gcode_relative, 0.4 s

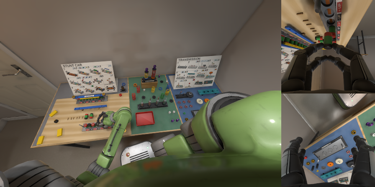R 111 -566 178, 0 0 -100, 68 73 0, 126, tips 18 -74 147, 18 74 147, -18 74 147, -18 -74 147. L 379 191 121, 30 72 -63, -92 38 -1, 17, tips 18 16 146, 18 -18 146, -18 -7 143, -18 6 143. Base. Camera 98 -22 788, 52 -16 -84, -29 -96 0

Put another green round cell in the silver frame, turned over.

T2 G91 G1 X-6.6 Y-3.4 Z-24.3 A0.8 B-0.1 C1.2 S2.7
